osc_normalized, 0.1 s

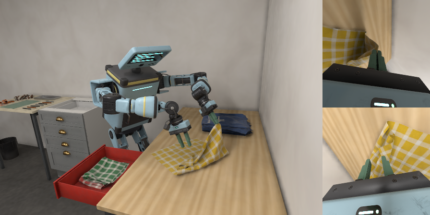R 660 -114 957, 36 12 -93, -87 -33 -38, 31. L 668 147 1007, 68 -7 -73, 73 -8 68, 2. Base. Camera 1297 -821 1448, -73 63 -29, 66 75 -5

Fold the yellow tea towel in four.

[0.000, 0.010, -0.041, -0.030, 0.052, 0.063, 0.44, 0.000, 0.000, 0.000, 0.000, 0.000, 0.000, 1.00, 0.000, 0.000, 0.000]
